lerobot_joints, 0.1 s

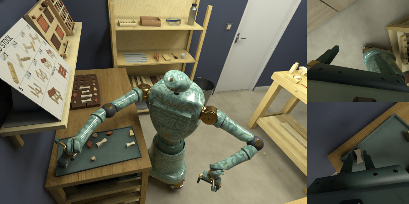R joints 107 23 -100 30 97 -101 -64, 724 -441 922, 14 -54 -83, -97 -25 0, 31. L joints 26 81 -45 124 86 -81 67, 348 383 701, 0 0 -100, 0 -100 0, 110. Torso joints 214. Base. Camera 1039 207 1869, -71 -28 -64, -43 90 8
{"right_j1.pos": 106.8, "right_j2.pos": 22.9, "right_j3.pos": -99.6, "right_j4.pos": 30.4, "right_j5.pos": 96.5, "right_j6.pos": -101.3, "right_j7.pos": -63.7, "right_grip.pos": 28, "left_j1.pos": 25.7, "left_j2.pos": 81.0, "left_j3.pos": -45.4, "left_j4.pos": 124.1, "left_j5.pos": 85.5, "left_j6.pos": -81.2, "left_j7.pos": 67.2, "left_grip.pos": 100, "t1.pos": 213.9, "forward.pos": 0.0, "left.pos": 0.0, "turn_left.pos": 0.0}

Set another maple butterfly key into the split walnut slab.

{"right_j1.pos": 106.5, "right_j2.pos": 23.5, "right_j3.pos": -99.8, "right_j4.pos": 31.7, "right_j5.pos": 95.6, "right_j6.pos": -100.2, "right_j7.pos": -63.9, "right_grip.pos": 28, "left_j1.pos": 25.6, "left_j2.pos": 81.0, "left_j3.pos": -45.4, "left_j4.pos": 124.1, "left_j5.pos": 85.5, "left_j6.pos": -81.1, "left_j7.pos": 67.2, "left_grip.pos": 100, "t1.pos": 214.0, "forward.pos": 0.0, "left.pos": 0.0, "turn_left.pos": 0.0}
